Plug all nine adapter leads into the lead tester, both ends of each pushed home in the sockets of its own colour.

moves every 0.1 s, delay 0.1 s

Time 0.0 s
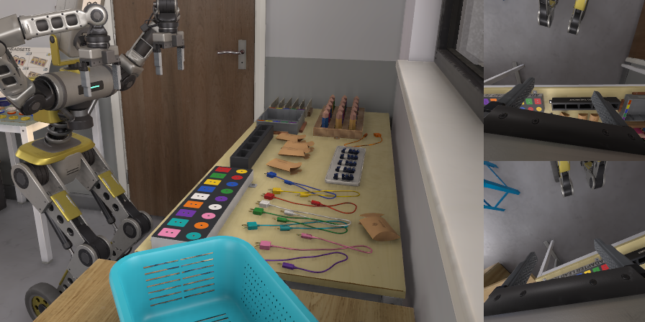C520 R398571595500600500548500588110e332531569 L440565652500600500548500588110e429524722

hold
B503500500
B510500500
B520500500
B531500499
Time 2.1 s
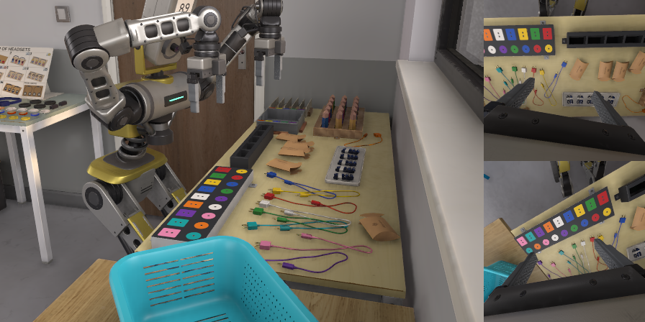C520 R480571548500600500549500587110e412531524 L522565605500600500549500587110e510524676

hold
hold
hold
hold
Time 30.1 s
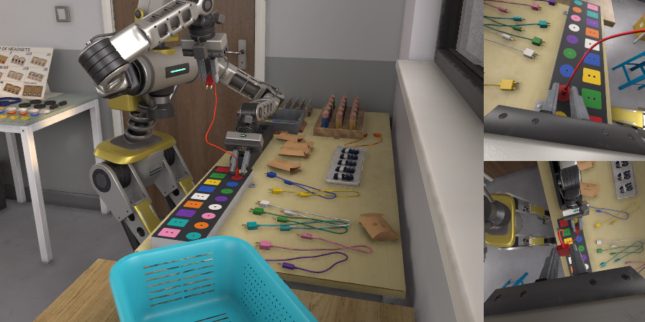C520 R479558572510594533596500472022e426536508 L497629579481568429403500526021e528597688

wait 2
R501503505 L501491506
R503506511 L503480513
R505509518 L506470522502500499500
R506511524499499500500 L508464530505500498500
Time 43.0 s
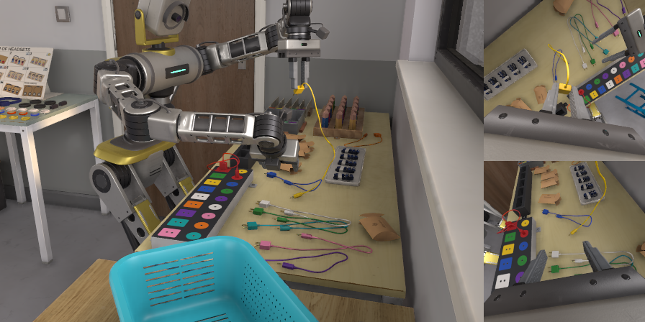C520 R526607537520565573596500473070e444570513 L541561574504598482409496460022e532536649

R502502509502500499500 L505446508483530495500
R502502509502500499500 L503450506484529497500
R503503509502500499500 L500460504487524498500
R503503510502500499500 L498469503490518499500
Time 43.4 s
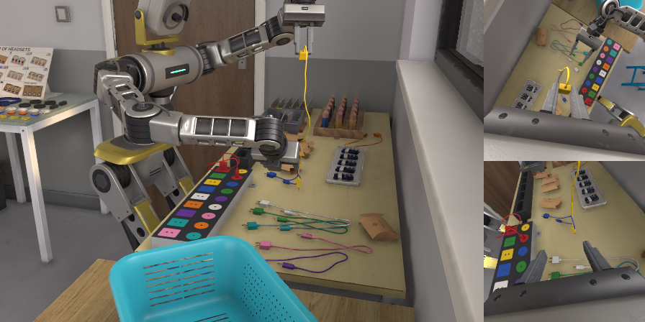C520 R527609541521562575596500473070e445572513 L542538577497591458400498503022e533531657

R503502510503500499500 L496479502493512500500
R502502509 L494487501495508500500
R502503508502500500500 L492495501
R502502507502500500500 L490499503
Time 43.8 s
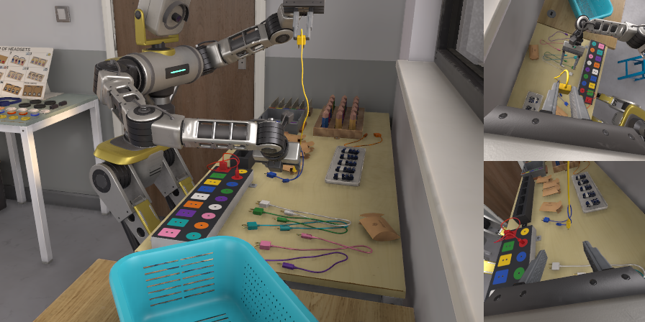C520 R528610545522560577596500473070e445574514 L540530578490587451402500519022e532529658

R502502506 L490501504
R501501505501500499500 L492500504
R501501504
R501501501501500500500 L498500501
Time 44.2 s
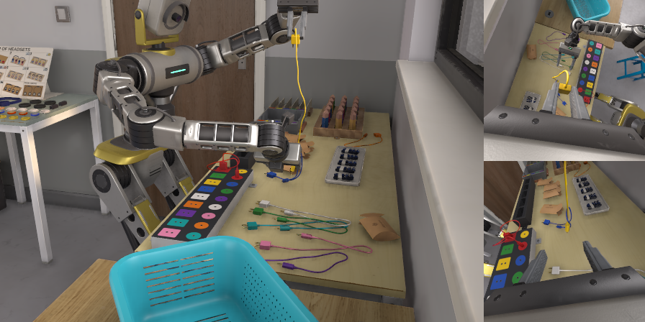C520 R529610548522558579596499474070e445575515 L537530580491587451402500519022e533530660

R500501500
hold
hold
hold
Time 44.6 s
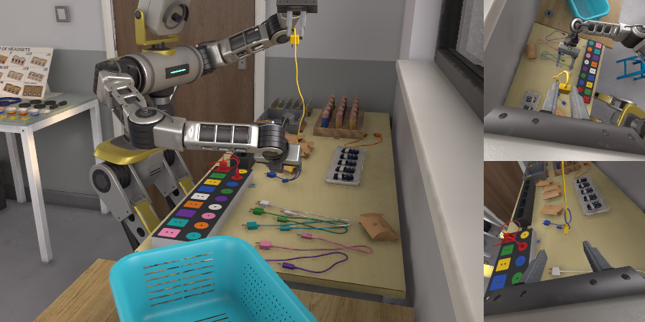C520 R529611548522557579596500474070e446575515 L536530580490587451402500519022e533530661

hold
hold
hold
hold
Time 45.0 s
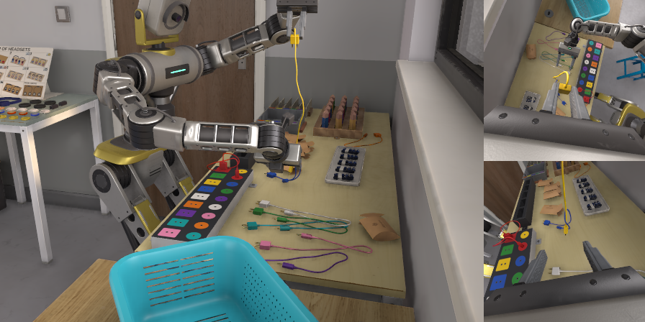C520 R529611548522557579596500474070e446575515 L537530580490587451402500519022e533530661

hold
hold
R504505511502500503474
R507510522504500507500e515502510
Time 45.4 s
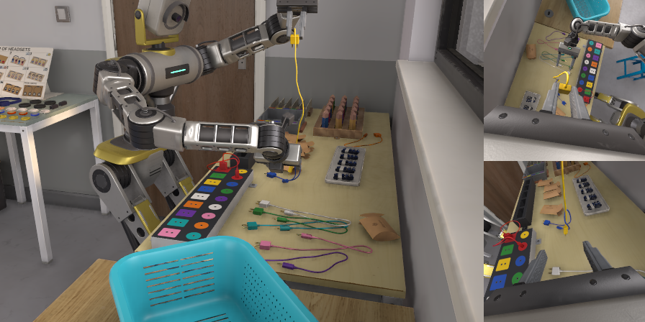C520 R529611548522557579596500473070e446575515 L537530580490587451402500519022e533530661

R510515531506500510500
R512514534507501511500
R511513535506500509500
R509507531503500505500
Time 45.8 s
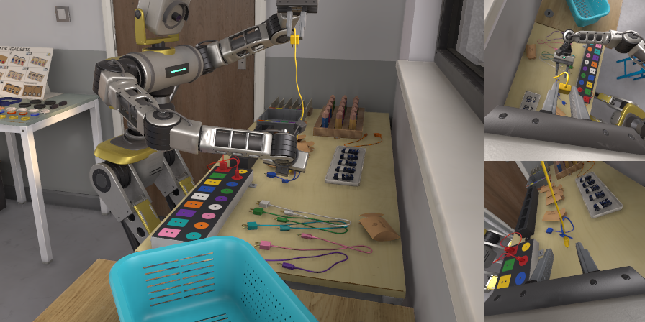C520 R534617562514552584595517474044e454578521 L537530580490587451402500519022e533530661

R506503523
R503500515
R502500506
hold
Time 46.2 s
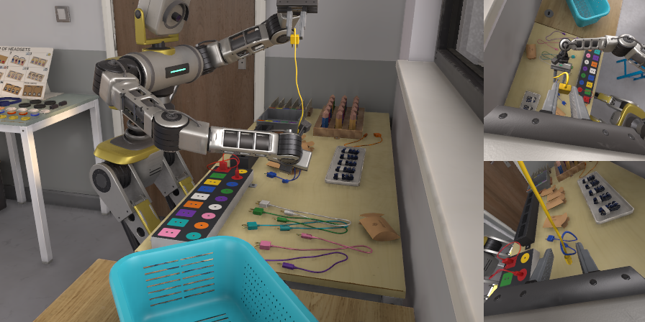C520 R536618570512551585595520474044e458580525 L537530580490587451402500519022e533530661

R500500500
hold
hold
R499503494499500503490
R498505489499500505482
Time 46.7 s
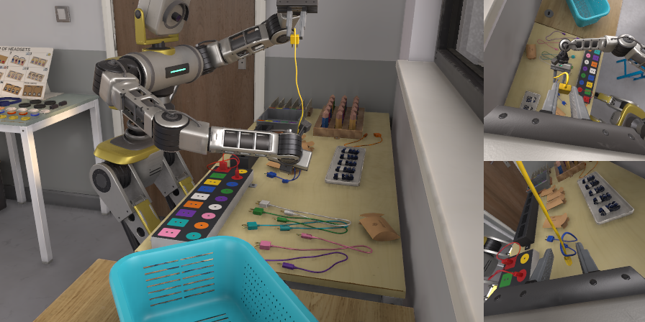C520 R536618570512552585595520474044e458580525 L537530580490587451402500519022e533530661

R499503492499500504500
hold
R500500500
hold
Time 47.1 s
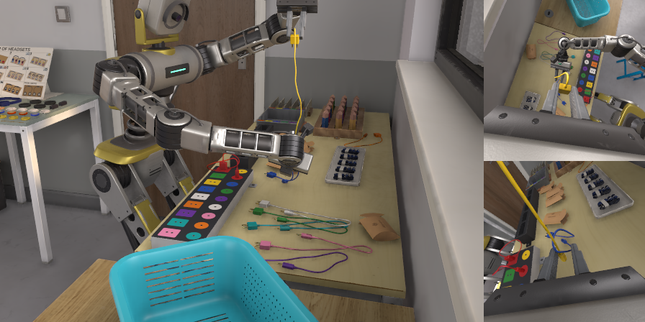C520 R535619568510553584594524474026e459579526 L537530580490587451402500519022e533530661

R500501499500500500474
hold
hold
hold
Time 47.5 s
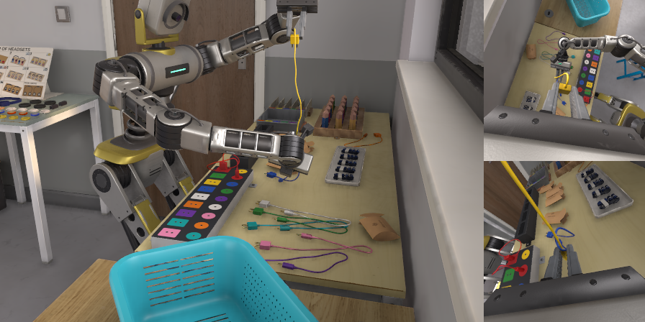C520 R535619567510553584593524474011e459579526 L537530580490587451402500519022e533530661

hold
hold
hold
hold
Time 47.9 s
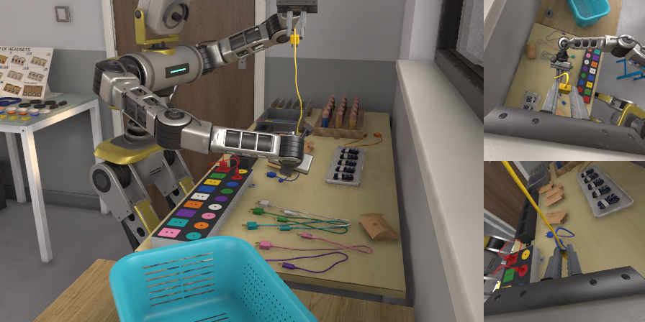C520 R535619567510553584594524474011e459579526 L537530580490587451402500519022e533530661

hold
hold
R494495492499499499500 L497508509499501500500
R488489483498499499500 L494516518497501500500
R482482473497499499500 L489526529495501501500
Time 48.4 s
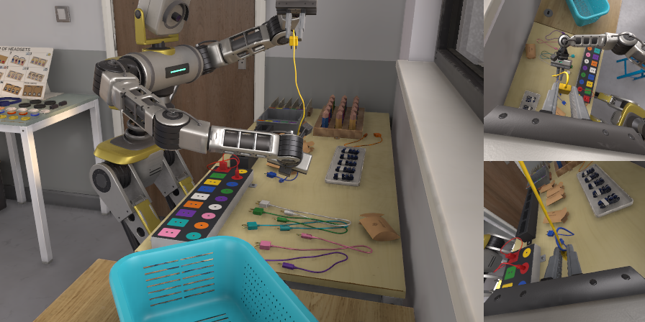C520 R534618565510554584594523474011e458579525 L536533582490586450402501520022e534531663

R477477467495499499500 L484534535494501502500
R472473463494499499500 L479542535493501502500
R470470463494499499500 L475547531493501502500
R469467466493498499500 L471550523493502502500
